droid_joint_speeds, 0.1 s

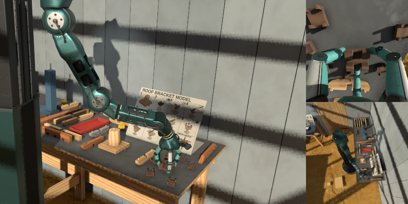R joints -7 21 57 27 -46 136, 541 89 26, 0 0 -100, -79 -61 0, 65, tips 0 -41 153, 37 21 153, -34 19 153. Torso joints 752. Base. Camera 517 -1134 696, -5 96 -29, 100 7 7

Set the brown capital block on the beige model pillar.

[0.00, 0.00, 0.01, 0.00, 0.00, 0.00, 0.67, 0.000, 0.043, -0.012, -0.047, -0.028, -0.010, 0.039, -0.025, -0.009, 0.000, 0.000, 0.000, 0.00]
